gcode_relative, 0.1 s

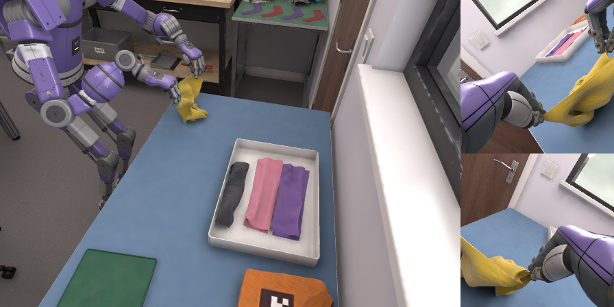R 496 -99 120, 31 11 -95, 95 -3 31, 0, tips 12 40 125, 22 50 126, 4 51 127, -13 47 122. L 516 99 121, 23 -11 -97, -87 42 -25, 0, tips 15 -46 124, 23 -52 126, 5 -44 123, -13 -47 122. Base. Camera 890 -1004 762, -13 71 -69, 98 21 3

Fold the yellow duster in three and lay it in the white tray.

T1 G91 G1 X1.1 Y-0.4 Z2.7 A0.2 B-0.2 C-0.2 S0.0
T2 G91 G1 X-0.1 Y0.0 Z2.5 A-0.1 B-0.4 C1.6 S0.0
